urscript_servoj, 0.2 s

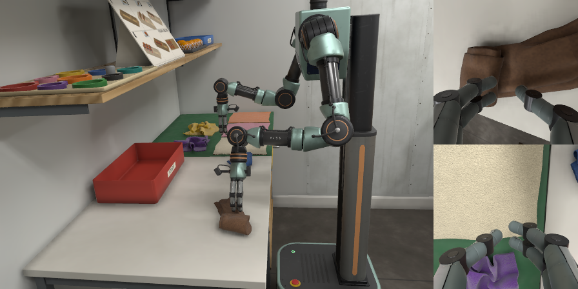R joints 14 1 95 1 -108 -89, 485 -241 104, 0 0 -100, 1 100 0, 8, tips 0 -13 145, 12 12 147, -12 11 146. L joints -14 23 107 -2 -93 93, 348 433 44, 2 41 -91, -4 -91 -41, 24, tips 0 21 145, 12 -20 146, -12 -20 146. Torso joints 802. Base. Camera 207 1479 630, 17 -93 -32, -98 -16 -7
servoj([0.2362, 0.0102, 1.6591, 0.0101, -1.8929, -1.5589]) # right
rq_move(240) # right
set_thumb([0.000, -0.013, 0.145]) # right
set_index([0.012, 0.012, 0.147]) # right
set_middle([-0.012, 0.011, 0.146]) # right
servoj([-0.2482, 0.3977, 1.8697, -0.0372, -1.6221, 1.6273]) # left
rq_move(206) # left
set_thumb([0.000, 0.021, 0.145]) # left
set_index([0.012, -0.020, 0.146]) # left
set_middle([-0.012, -0.020, 0.146]) # left
set_torso([0.802])
set_base([0.000, 0.000, 0.0000])

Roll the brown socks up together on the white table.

set_thumb([0.000, -0.014, 0.146]) # right
set_index([0.012, 0.012, 0.146]) # right
servoj([-0.2534, 0.5236, 1.8904, 0.2216, -1.6268, 1.6762]) # left
set_thumb([0.000, 0.022, 0.145]) # left
